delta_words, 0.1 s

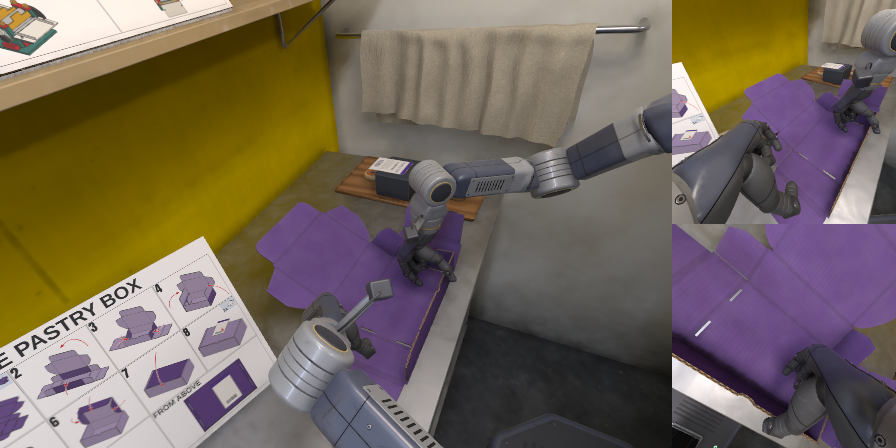R 135 606 558, 46 85 -26, -75 53 41, 48, tips 15 -1 124, 14 80 126, 7 44 69, -10 41 61, -22 40 56. L -29 504 370, 40 87 29, 51 5 -86, 31, tips 16 -13 112, 16 -74 108, 6 -43 75, -10 -40 66, -22 -39 60. Base. Camera 640, -7 61 79, 99 12 0

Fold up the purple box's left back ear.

R right 4 down 10 near 1 tipright 1 close 15t500509501i500504500m500500497r500500498l500500499 L left 21 down 23 away 12 tipaway 2 ccw 9 tipright 3 close 9t501490495i501501499m500500500r500500500l500501500 B500500500
